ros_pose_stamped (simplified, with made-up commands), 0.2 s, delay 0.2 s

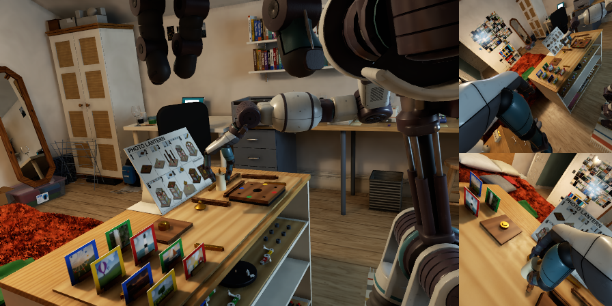R 470 -516 155, 1 1 -100, 100 -5 1, 27, tips 21 31 153, 34 78 156, 9 78 154. L 247 454 572, 0 0 -100, -71 70 0, 119, tips 22 14 152, 30 -130 154, 6 -130 154. Base. Camera 202 705 568, 17 -95 -25, -98 -16 -8
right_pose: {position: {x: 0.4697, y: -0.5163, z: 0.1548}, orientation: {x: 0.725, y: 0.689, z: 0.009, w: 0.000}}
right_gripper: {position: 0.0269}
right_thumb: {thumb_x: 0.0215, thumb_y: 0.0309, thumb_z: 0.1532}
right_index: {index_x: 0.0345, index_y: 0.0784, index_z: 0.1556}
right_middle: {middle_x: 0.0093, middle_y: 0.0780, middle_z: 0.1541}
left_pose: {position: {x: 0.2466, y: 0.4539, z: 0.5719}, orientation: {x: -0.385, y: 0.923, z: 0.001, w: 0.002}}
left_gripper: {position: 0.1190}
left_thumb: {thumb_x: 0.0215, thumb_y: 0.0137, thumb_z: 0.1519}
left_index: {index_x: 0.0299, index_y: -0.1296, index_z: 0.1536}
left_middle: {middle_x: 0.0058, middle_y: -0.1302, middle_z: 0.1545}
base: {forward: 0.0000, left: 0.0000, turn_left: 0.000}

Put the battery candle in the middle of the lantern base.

right_pose: {position: {x: 0.4100, y: -0.5924, z: 0.1339}, orientation: {x: 0.829, y: 0.560, z: 0.004, w: 0.002}}
right_gripper: {position: 0.0121}
right_thumb: {thumb_x: 0.0267, thumb_y: 0.0667, thumb_z: 0.1410}
right_index: {index_x: 0.0312, index_y: 0.0575, index_z: 0.1481}
right_middle: {middle_x: 0.0081, middle_y: 0.0625, middle_z: 0.1473}
left_pose: {position: {x: 0.2470, y: 0.4541, z: 0.5719}, orientation: {x: -0.385, y: 0.923, z: 0.002, w: 0.001}}
base: {forward: -0.0002, left: 0.0000, turn_left: 0.000}
